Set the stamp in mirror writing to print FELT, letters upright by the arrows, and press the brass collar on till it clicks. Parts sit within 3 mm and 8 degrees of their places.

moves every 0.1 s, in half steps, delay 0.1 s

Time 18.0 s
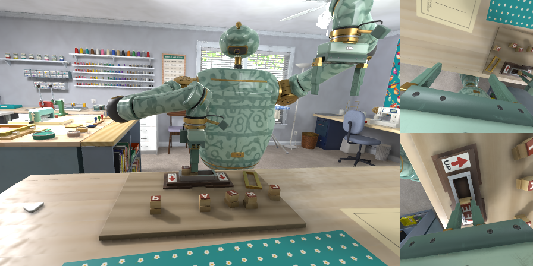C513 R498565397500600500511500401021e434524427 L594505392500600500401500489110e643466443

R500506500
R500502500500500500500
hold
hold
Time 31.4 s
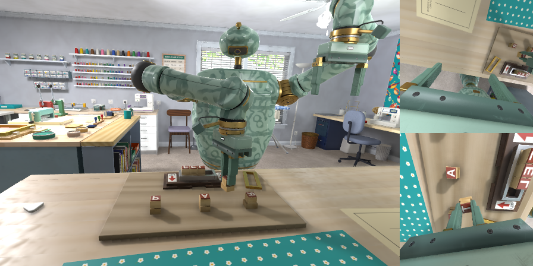C513 R518559377500600499467501594021e453494414 L594505392500600500401500489110e643466443

R460478609503532500500
R470496583503524500500
R483506552503514500500
R491510526503508500500
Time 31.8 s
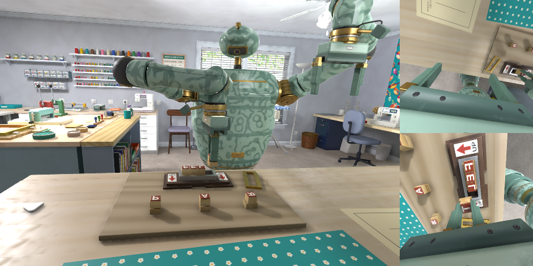C513 R511555397500600499486501599021e442494420 L594505392500600500401500489110e643466443

hold
R498502501
hold
hold
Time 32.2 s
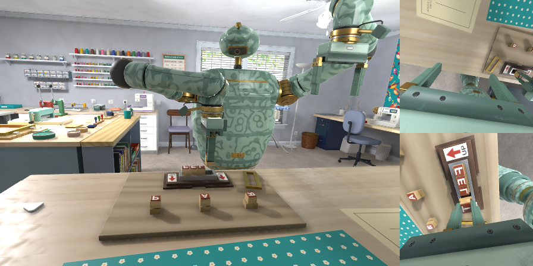C513 R510556399500600500488500599021e441494420 L594505392500600500401500489110e643466443

hold
R501502502
R501506502
R500508500
R500508500
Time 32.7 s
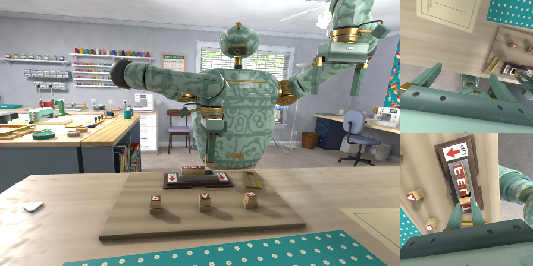C513 R510558399500600500488500599021e442495420 L594505392500600500401500489110e643466443

R501510502
R501510502
R501510502
R498508501
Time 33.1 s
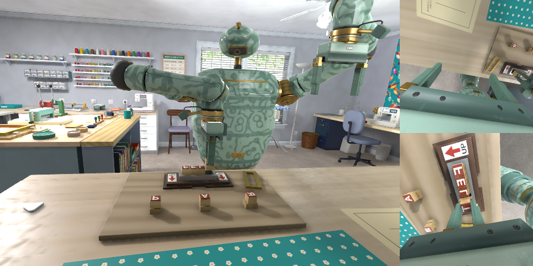C513 R510560399500600500488500599021e442496420 L594505392500600500401500489110e643466443

R498508501
R500510500
R501510502
R501508502
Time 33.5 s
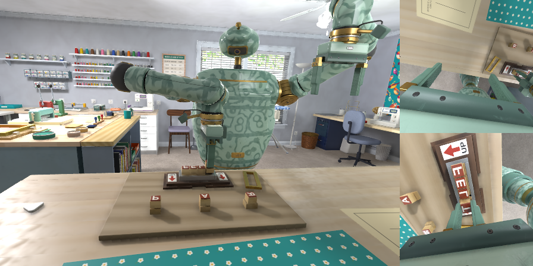C513 R510562399500600500488500599021e442497419 L594505392500600500401500489110e643466443

R500508500
R498510501
R498510501
R497508500
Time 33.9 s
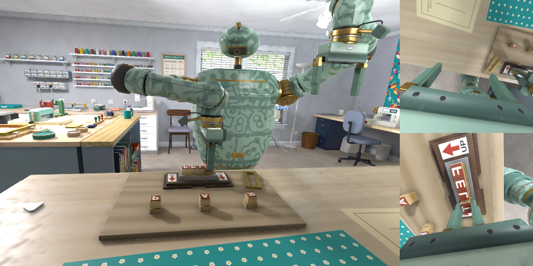C513 R510564399500600500488500599021e442498419 L594505392500600500401500489110e643466443

R497508500
R499510498
R500508500498502501519
hold
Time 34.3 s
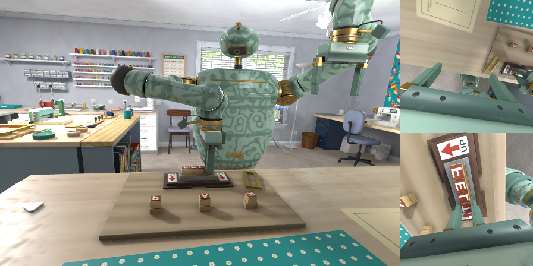C513 R509566398500600500489500599021e442500419 L594505392500600500401500489110e643466443

R500500500500500500500
hold
hold
hold
R500494500
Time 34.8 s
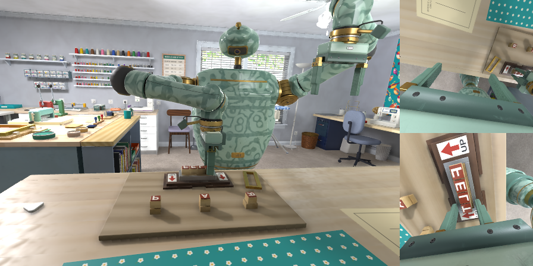C513 R509566398500600500489500599040e442500419 L594505392500600500401500489110e643466443

R500486500
R503472500500496500500
R508464501500490500500
R527468503500472500500
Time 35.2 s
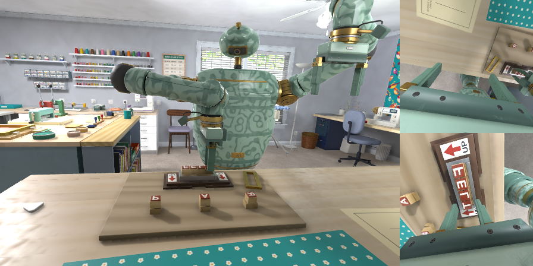C513 R510562398500600500487500599040e442498419 L594505392500600500401500489110e643466443

R548480505500448500525
R570490504500424500500
R585498506500408500500
R592504508500402500500
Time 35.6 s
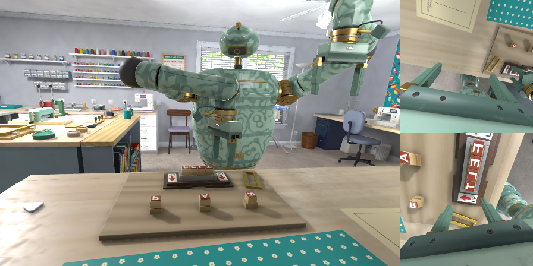C513 R522559399500600500444500583065e450494415 L594505392500600500401500489110e643466443

R591508507500402500500
R581512506500412500500
R565514505499428498500
R540510504500454497500
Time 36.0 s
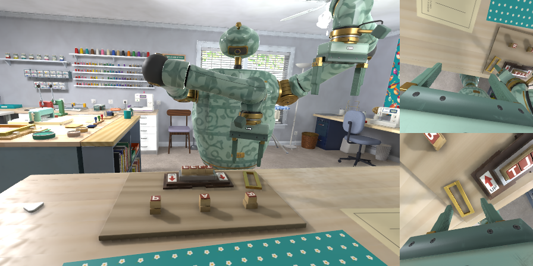C513 R541561400499600500404499528065e469492409 L594505392500600500401500489110e643466443

R517506503500480497500
R504502499499494498500
R500500500
R498498501500500500500
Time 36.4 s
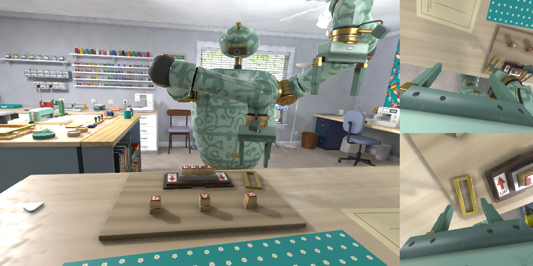C513 R544562401500600500401500513065e474492408 L594505392500600500401500489110e643466443

hold
hold
R500502500
R502506499500502500500
R500516500
